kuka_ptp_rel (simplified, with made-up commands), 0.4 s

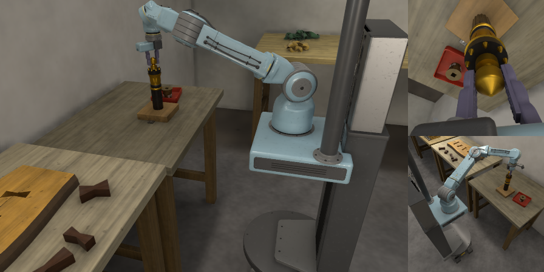R joints -18 62 -78 71 26 108 135, 655 -146 1033, 0 0 -100, 62 78 0, 28. Torso joints 520. Base. Camera 68 1087 1419, 26 -83 -49, -96 -28 -3

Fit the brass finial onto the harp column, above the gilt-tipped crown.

PTP_REL {A1 -0.02, A2 0.04, A3 -0.07, A4 0.03, A5 0.01, A6 0.02, A7 0.02}
GRIP(40.3)
